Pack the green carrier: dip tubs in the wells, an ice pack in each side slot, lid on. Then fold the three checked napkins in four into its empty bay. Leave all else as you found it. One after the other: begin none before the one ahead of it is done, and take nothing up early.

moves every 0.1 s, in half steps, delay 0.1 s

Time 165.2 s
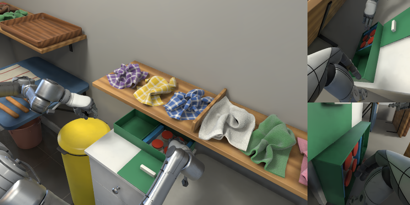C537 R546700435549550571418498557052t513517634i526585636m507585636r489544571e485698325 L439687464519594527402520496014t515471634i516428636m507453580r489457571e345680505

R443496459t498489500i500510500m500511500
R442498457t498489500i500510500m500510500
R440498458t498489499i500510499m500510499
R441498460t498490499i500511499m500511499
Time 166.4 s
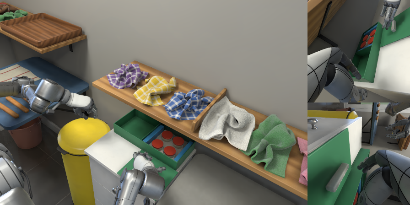C537 R511707415548557567419500559099t509493634i526609636m507608635r489544571e464707300 L439687464519594527402520496014t515471634i516428636m507453580r489457571e345679505

R489502496498500501500
hold
hold
R498498501
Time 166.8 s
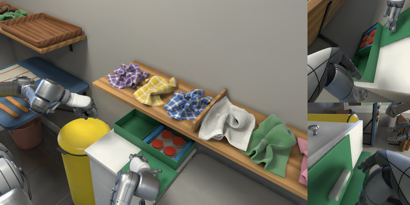C537 R509708414548558566419500559099t509493634i526609636m507608635r489544571e464707299 L439688464519594527402520496014t515471634i516428636m507453580r489457571e345679505

Ri498500500m499494500
Rt500499500i496502500m498468493
Rt500497499i493503499m498446470
Rt500497499i493503499m500451452
Rm499477460
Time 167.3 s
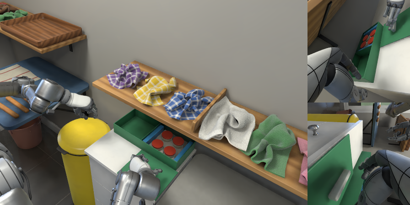C537 R509708414548558566419500559078t509492633i521611635m507562615r489544571e464707299 L439687464519594527402520496014t515471634i516428636m507453580r489457571e345680505

Ri498502499m501493481
Ri499501499
Rm501499495
Rt501505501i499499500
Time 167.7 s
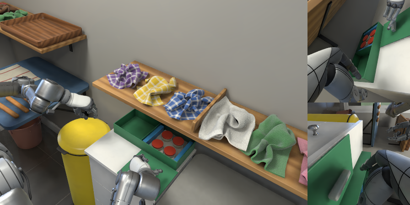C537 R509708414548558566419500559072t509490633i517609635m506548585r489544571e464707299 L439687464519594527402520496014t515471634i516428636m507453580r489457571e345680505

R497502500t501506501i499497500
R497506500501500502500t500509502i499497501m500499498r500500499
R499516498503502503500t500501500i499505499m500499500r500499500
R497522497504502505500t500500499i500503499
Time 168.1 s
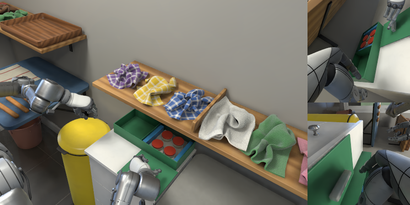C537 R509709414547558567419499559061t510498634i516603637m507547580r489544571e463708299 L439687464519594527402520496014t515471634i516428636m507453580r489457571e345679505

R496526498504502505500t499506501i500497501m500500499r500500499
R497526500504502505500t500499500i500504499m500501500r500501500
R497524500t500498500i500503499
R497518500t500506500i500497500m500500499r500500499
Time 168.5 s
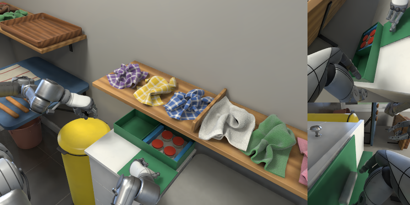C537 R509715414546558567420494560062t510499635i516606636m507547580r489544571e459710299 L439687464519594527402520496014t515471634i516428636m507453580r489457571e345679505

R497512500t501519501i501484503m500500496r500500497
R497508500t500498499i500502499m499500500r500500501
Rt499491499m500500502r500500502
Rt498489498i500507497
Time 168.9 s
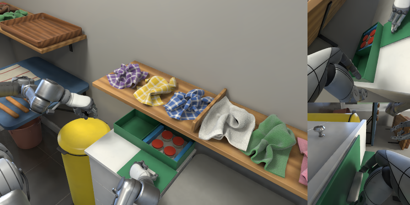C537 R509718414546557567420494560056t511503635i516602637m506547579r489544570e458711299 L439687464519594527402520496014t515471634i516428636m507453580r489457571e345679505

Rt499496499i500503499m500500501
hold
Rt500503500i500496500
Rt501506500i500493500
Rt501507500i500494500
